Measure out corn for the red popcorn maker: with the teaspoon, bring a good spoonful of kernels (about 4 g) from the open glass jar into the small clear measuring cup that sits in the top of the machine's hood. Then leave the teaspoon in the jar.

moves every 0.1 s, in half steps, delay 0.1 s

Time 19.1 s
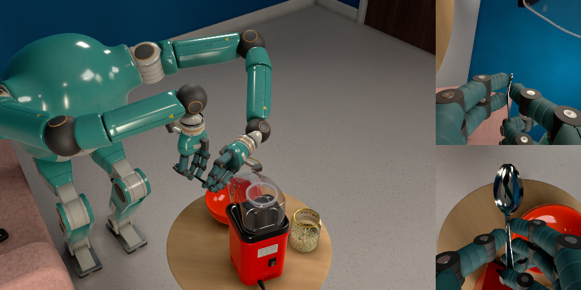C538 R478709486496600503558500582002t500490645i512509647m488510646e409665469 L490713480443511418501401486000t500508646i512493647m488492647e521673593

Rt500504498i500496498m500496498 Lt500477486i500517491m500517491
R500498500t500501499i500499499m500498499 Lm500517491
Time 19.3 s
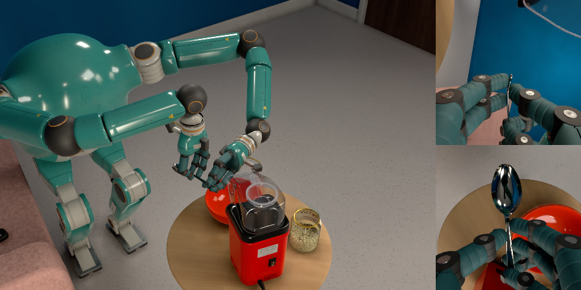C538 R479709486496600503558500582002t500491645i512509647m488510647e409664469 L490713480443511418501401486000t500507645i512494646m488493646e521673593

R500496500t500499500i500501500m500501500
R500494500t500498500i500502500m500502500
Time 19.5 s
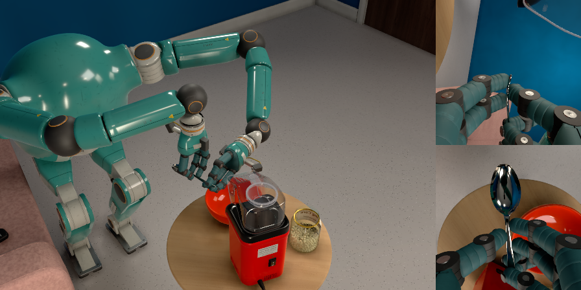C538 R479709486496600503558500582003t500490645i512509646m488510647e409664469 L490713480443511418501401486000t500506644i512494645m488494646e521673593

R500492500t500497500i500503500m500503500
R502484499t500495500i500505500m500504500
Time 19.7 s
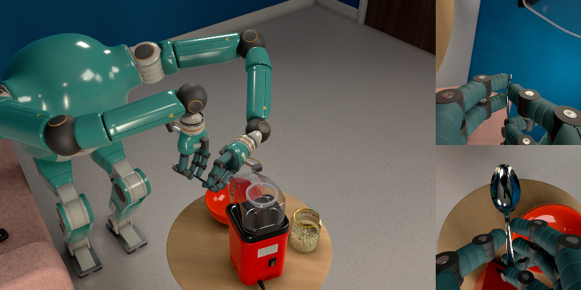C538 R479709486496600503558500582005t500489645i512510647m488511647e409664470 L490713480443511418501401486000t500506644i512494646m488494646e521673593

R499474498t500488500i500512500m500512500
R491466494t500487500i500513500m500512500
